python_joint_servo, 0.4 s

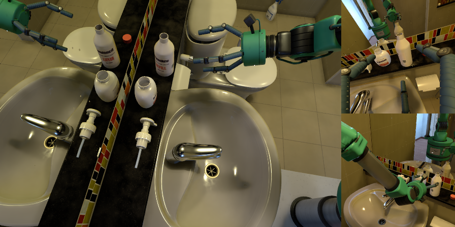R joints 36 -7 68 82 125 44 5, 769 -330 141, 94 2 -34, 17 -89 42, 128. Torso joints 204. Camera 777 157 689, 7 -43 -90, -98 -17 0
arm.servo_j([0.629, -0.128, 1.187, 1.437, 2.181, 0.761, 0.089])
arm.gripper.move(0.128)
torso.move(0.204)

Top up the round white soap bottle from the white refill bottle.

arm.servo_j([0.650, 0.001, 1.244, 1.358, 2.358, 1.010, 0.256])
